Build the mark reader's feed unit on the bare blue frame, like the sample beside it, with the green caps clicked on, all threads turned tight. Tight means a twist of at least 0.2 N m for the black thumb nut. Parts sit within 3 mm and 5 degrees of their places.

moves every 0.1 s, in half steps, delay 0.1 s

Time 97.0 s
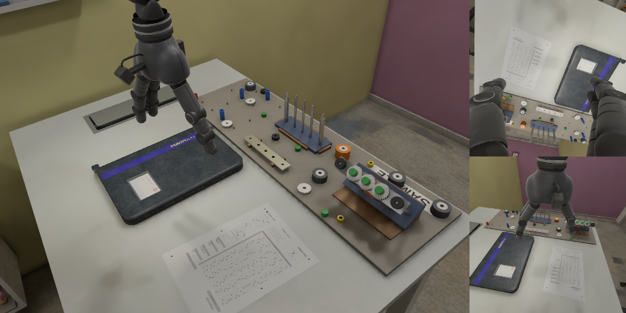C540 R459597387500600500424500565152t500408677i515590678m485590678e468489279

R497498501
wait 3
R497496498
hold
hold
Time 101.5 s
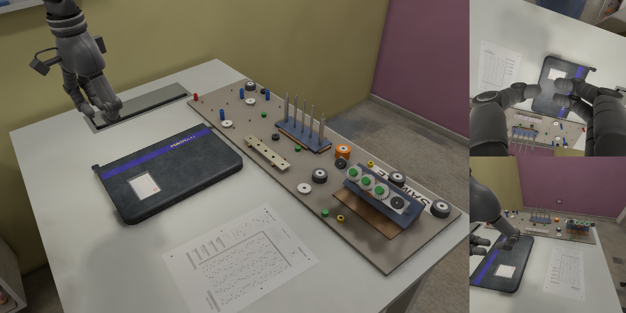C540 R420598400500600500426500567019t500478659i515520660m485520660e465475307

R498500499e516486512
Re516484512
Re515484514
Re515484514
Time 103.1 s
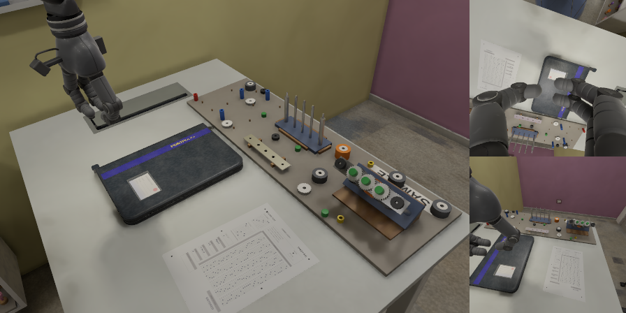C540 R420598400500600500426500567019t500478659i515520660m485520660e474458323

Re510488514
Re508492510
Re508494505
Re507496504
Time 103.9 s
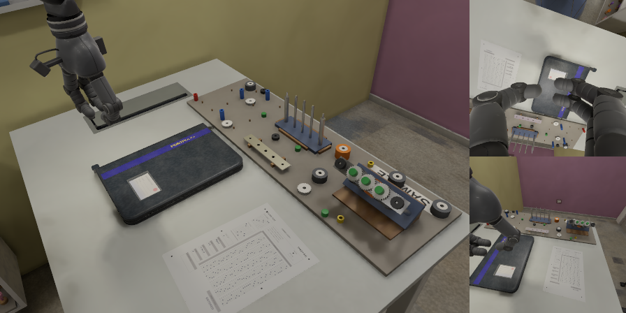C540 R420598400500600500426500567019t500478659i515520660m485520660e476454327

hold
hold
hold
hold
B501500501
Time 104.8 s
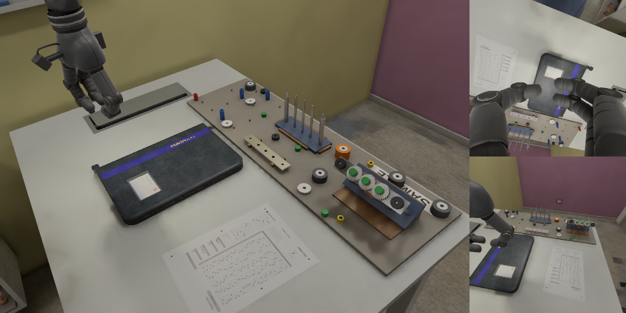C540 R417597411500600500422500563019t500478659i515520660m485520660e476454343

B535513545
B540515551
B543516555
B545517557
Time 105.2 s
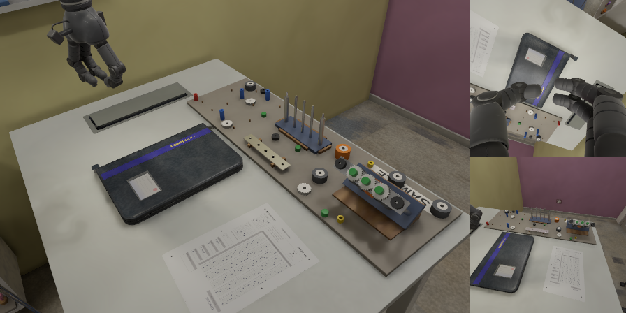C540 R406598445500600500414500551019t500478659i515520660m485520660e475454386

B545517557
B542516554
B538514548
B534512542
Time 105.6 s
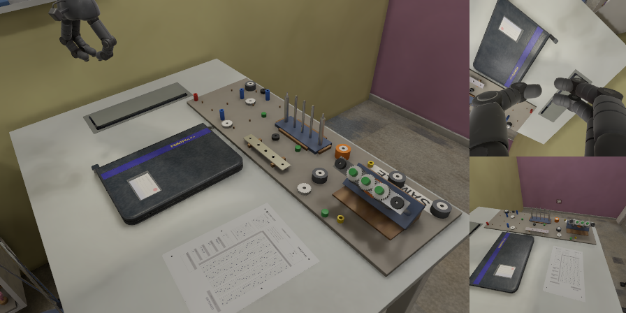C540 R388598480500600500407500536019t500478659i515520660m485520660e466454432

B527509534
B519507525
B510504514
hold
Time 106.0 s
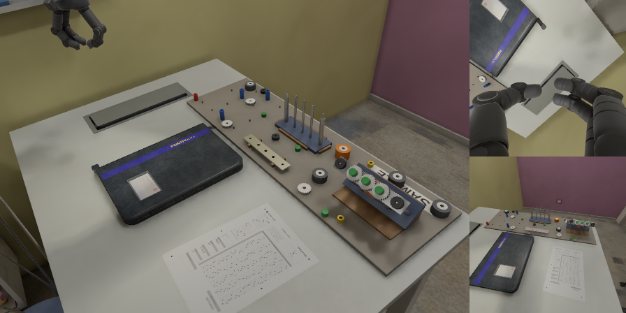C540 R378598495500600500404500528019t500478659i515520660m485520660e460453453

hold
hold
hold
hold
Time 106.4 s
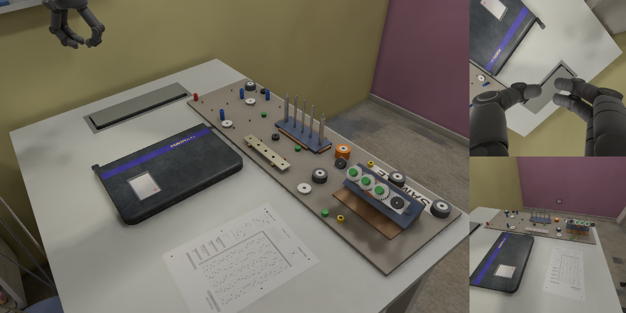C540 R378597494500600500404500528019t500478659i515520660m485520660e460454453

hold
hold
hold
E499500
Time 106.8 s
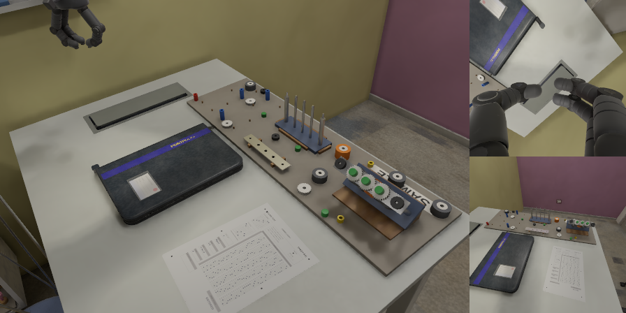C540 R378597494500600500404500528019t500478659i515520660m485520660e460454453

R497498499 E483506
E454516
E422527
E400535
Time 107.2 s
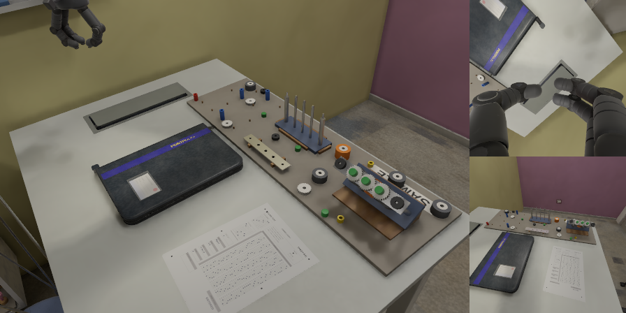C540 R378598494500600500404500528019t500478659i515520660m485520660e460454453

E397536
E415530
E447518
hold
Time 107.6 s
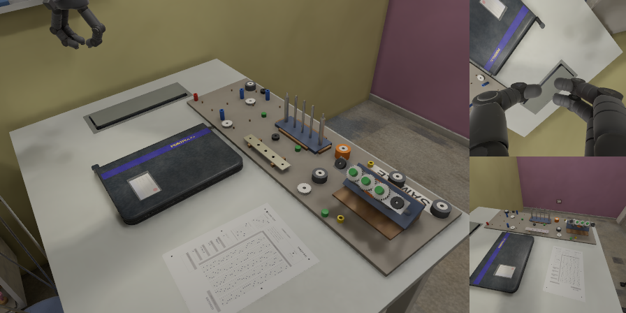C540 R378598494500600500404500528019t500478659i515520660m485520660e460454453

hold
hold
hold
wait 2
R510498493500498500500
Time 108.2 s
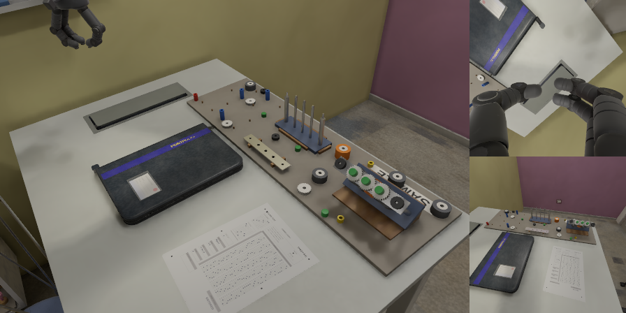C540 R378598494500600500404500528019t500478659i515520660m485520660e460454453

R527498490500496500500
R547498484500494500500e560536462
R563500479500492500500e576548447
R582504472500488500500e573534433
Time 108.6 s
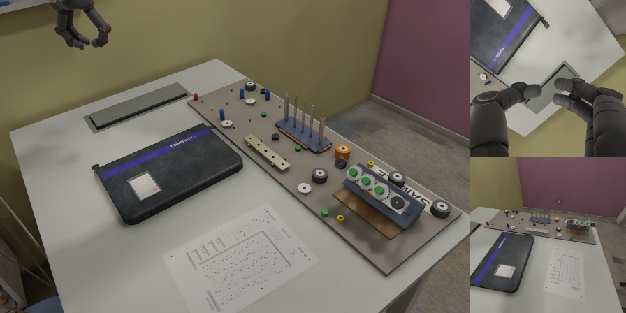C540 R386598492500600500403500525019t500478659i515520660m485520660e471459445

R593504471500486500500e570520420
R596504470501486498500e568520415
R596506470501486498500e565526413
R596506470498486499500e561524412
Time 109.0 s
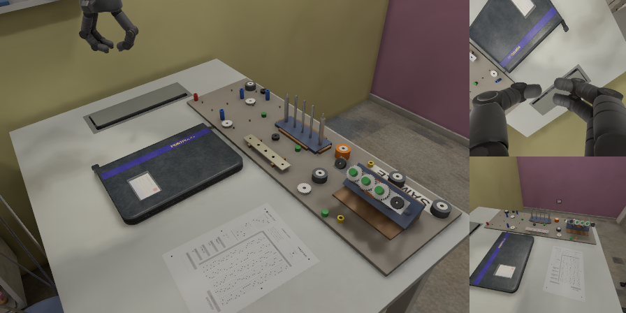C540 R407599486499600501401499514019t500478659i515520660m485520660e486464426

R596508470498488499500e554526413
R598508471501488498500e551530409
R599508469501486498500e547530409
R594510469499486497500e542532416
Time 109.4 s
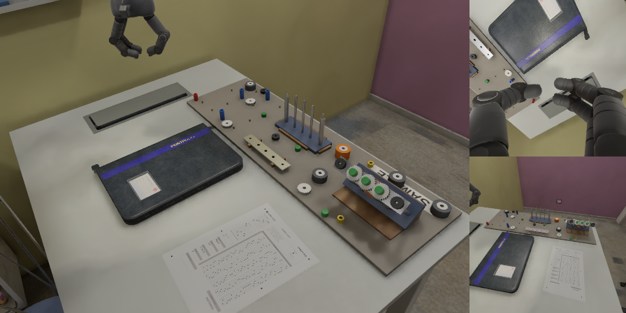C540 R429602479498600500400498504019t500478659i515520660m485520660e498470405

R591510472499486497500e542548416
R593510471499486497500e547580409
R598512471501488498500e541586407
R598514469501488498500e529566414
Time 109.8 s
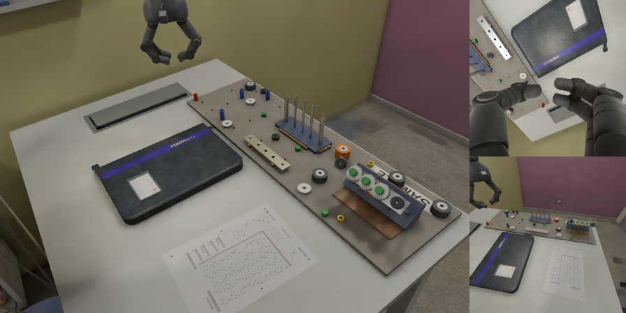C540 R451605473498600500400498493019t500478659i515520660m485520660e507484385

R597512468499486497500e520546423
R596510470499486497500e513540433
R595512472499486497500e511534434
R598514471501486498500e506534439
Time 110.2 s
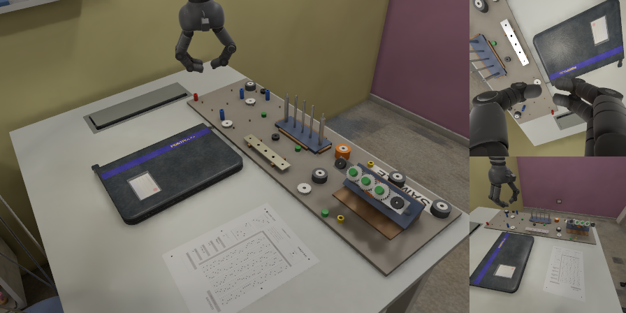C540 R473608466498600500402498482019t500478659i515520660m485520660e510493368

R597514472501488498500e507546443
R598514471499488497500e506548450
R598516471499486497500
R596514470499486497500
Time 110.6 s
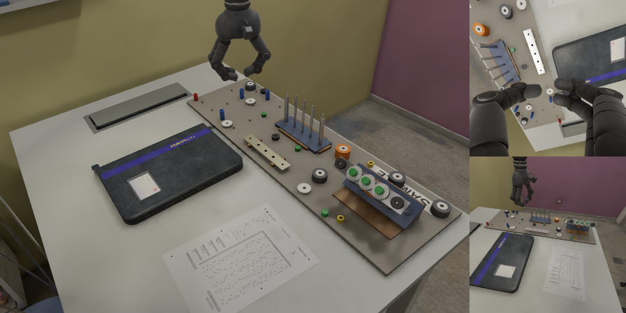C540 R495612460498600499404497472019t500478659i515520660m485520660e512503356

R595514472501486498500
R595514472501486498500
R598514471499486497500
R598516471499488497500
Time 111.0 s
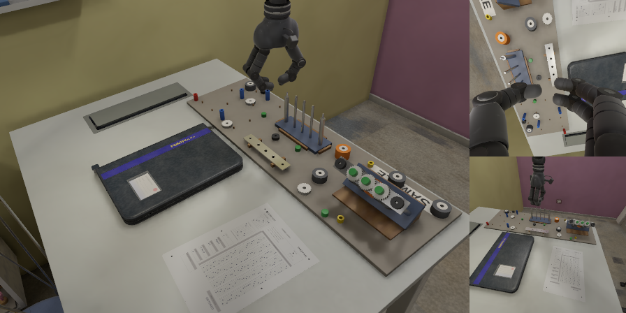C540 R517616454497600499408497461019t500478659i515520660m485520660e512508349

R597516472501488498500
R598516471501486498500
R596516470499486497500
R597516472499486497500
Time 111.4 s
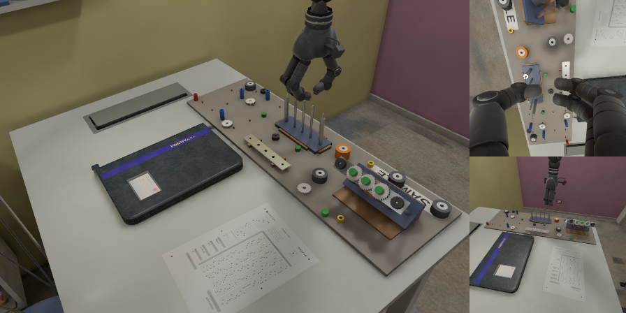C540 R540621447496600499412496452019t500478659i515520660m485520660e511510348

R594516473500486496500
R582512476502488496500
R564508481501492498500
R536502490499496497500
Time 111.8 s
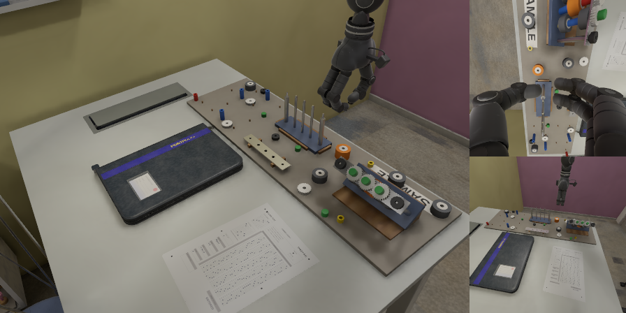C540 R559626441496600498417496444019t500478659i515520660m485520660e512510351

hold
hold
R496496500501500498500
R498498499
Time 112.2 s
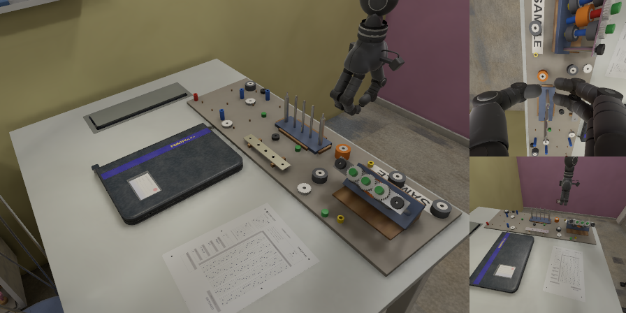C540 R562626441497600498418497443019t500478659i515520660m485520660e512510352

R504508497500504500500
R508520497500510500500
R516540494500518500500
R524556491501524498500
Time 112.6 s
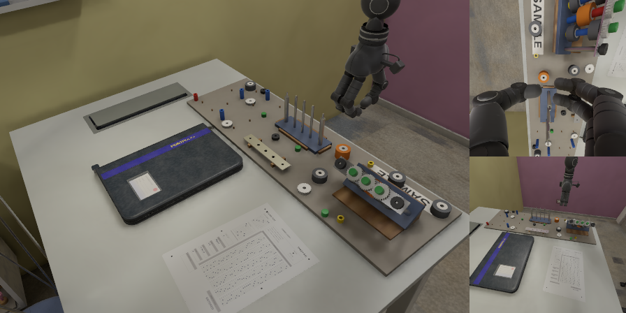C540 R564630440497600498415496447019t500478659i515520660m485520660e512511355

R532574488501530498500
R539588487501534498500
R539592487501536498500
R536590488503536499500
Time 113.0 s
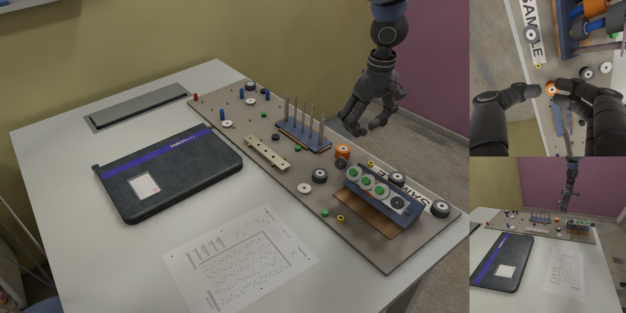C540 R572649439496600498405496469019t500478659i515520660m485520660e512515365

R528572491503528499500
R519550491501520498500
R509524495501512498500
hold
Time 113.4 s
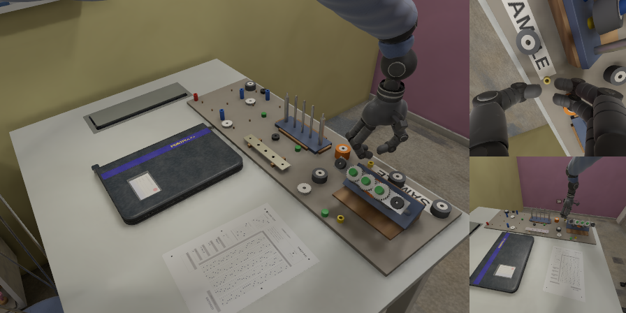C540 R579664437496600499401496488019t500478659i515520660m485520660e512521372

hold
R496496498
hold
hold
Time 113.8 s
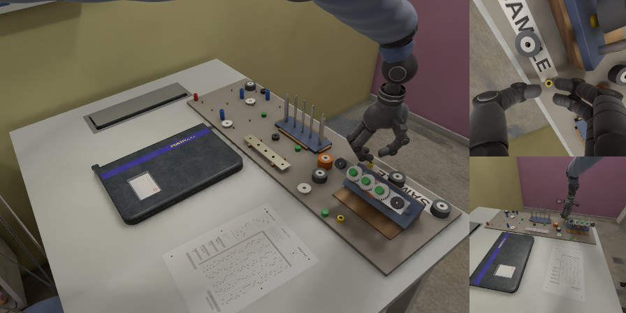C540 R579664437496600499401496489019t500478659i515520660m485520660e512521372

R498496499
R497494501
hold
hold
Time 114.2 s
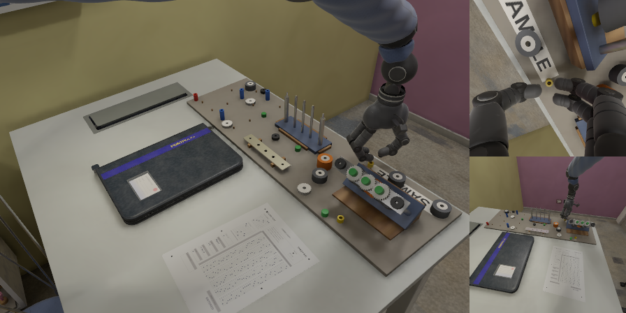C540 R579664437496600499401496489019t500478659i515520660m485520660e512521372

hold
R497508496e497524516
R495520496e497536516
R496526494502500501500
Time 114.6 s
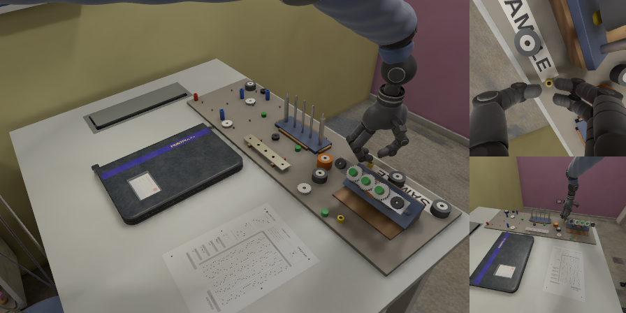C540 R579667437496600499401496489019t500478659i515520660m485520660e512524372

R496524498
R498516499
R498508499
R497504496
